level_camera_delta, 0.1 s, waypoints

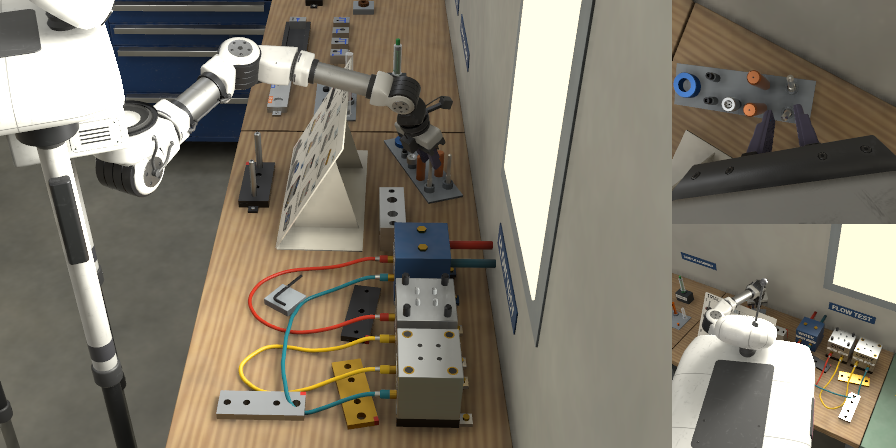R 208 1138 1795, 33 91 26, 62 0 -78, 28. Base. Camera 1230, -1 59 81, 100 1 0

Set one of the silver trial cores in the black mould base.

R500505500501501499500 B500499500
